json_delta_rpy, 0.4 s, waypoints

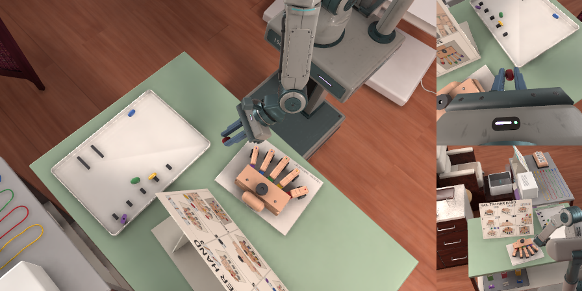R 550 72 938, 61 -32 -72, -46 -89 0, 19. Base. Camera 929 329 1904, -33 -24 -91, -71 70 7

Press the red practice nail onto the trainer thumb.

{"arm": {"position": {"x": -47.9, "y": 147.0, "z": 3.0}, "rotation": {"roll": 0.0, "pitch": -0.1, "yaw": 1.8}, "grip": 0.09}}
